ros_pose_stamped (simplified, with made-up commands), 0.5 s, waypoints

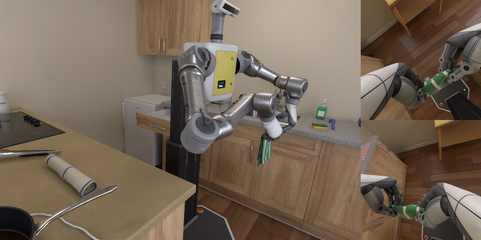R 379 10 1071, -49 72 -50, 72 0 -69, 1, tips 17 41 134, 26 57 135, 7 59 135, -11 52 130. L 379 94 1072, -70 -5 -72, -72 0 70, 1, tips 17 -42 133, 25 -59 135, 6 -59 135, -11 -55 132. Base. Camera 661 -1013 1400, -60 75 -28, 77 64 4
right_pose: {position: {x: 0.3789, y: 0.0097, z: 1.0707}, orientation: {x: -0.706, y: -0.503, z: -0.011, w: 0.499}}
right_gripper: {position: 0.0007}
right_thumb: {thumb_x: 0.0170, thumb_y: 0.0412, thumb_z: 0.1340}
right_index: {index_x: 0.0255, index_y: 0.0574, index_z: 0.1354}
right_middle: {middle_x: 0.0069, middle_y: 0.0588, middle_z: 0.1355}
right_ring: {ring_x: -0.0110, ring_y: 0.0516, ring_z: 0.1303}
left_pose: {position: {x: 0.3786, y: 0.0936, z: 1.0719}, orientation: {x: 0.662, y: -0.648, z: -0.249, w: 0.282}}
left_gripper: {position: 0.0014}
left_thumb: {thumb_x: 0.0172, thumb_y: -0.0415, thumb_z: 0.1331}
left_index: {index_x: 0.0251, index_y: -0.0589, index_z: 0.1350}
left_middle: {middle_x: 0.0059, middle_y: -0.0593, middle_z: 0.1345}
left_ring: {ring_x: -0.0111, ring_y: -0.0551, ring_z: 0.1317}
base: {forward: 0.0000, left: 0.0000, turn_left: 0.000}

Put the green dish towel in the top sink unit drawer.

right_pose: {position: {x: 0.3789, y: 0.0100, z: 1.0708}, orientation: {x: -0.706, y: -0.504, z: -0.012, w: 0.498}}
right_gripper: {position: 0.0000}
right_thumb: {thumb_x: 0.0181, thumb_y: 0.0518, thumb_z: 0.1304}
right_index: {index_x: 0.0238, index_y: 0.0503, index_z: 0.1327}
right_middle: {middle_x: 0.0065, middle_y: 0.0544, middle_z: 0.1334}
left_pose: {position: {x: 0.3786, y: 0.0939, z: 1.0719}, orientation: {x: 0.662, y: -0.648, z: -0.249, w: 0.282}}
left_gripper: {position: 0.0000}
left_thumb: {thumb_x: 0.0172, thumb_y: -0.0502, thumb_z: 0.1304}
left_index: {index_x: 0.0240, index_y: -0.0538, index_z: 0.1331}
left_middle: {middle_x: 0.0066, middle_y: -0.0573, middle_z: 0.1334}
left_ring: {ring_x: -0.0111, ring_y: -0.0550, ring_z: 0.1316}
base: {forward: 0.0071, left: -0.0068, turn_left: 0.080}
